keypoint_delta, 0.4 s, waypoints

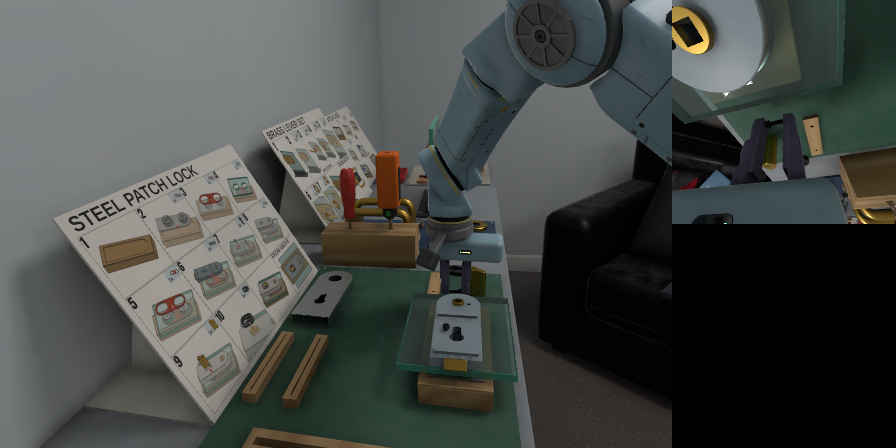R 153 361 671, 0 100 0, -95 0 32, 19. Base. Camera 403, -3 34 94, 100 8 0

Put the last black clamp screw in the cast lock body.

R433499546481500507517500495 B500500500
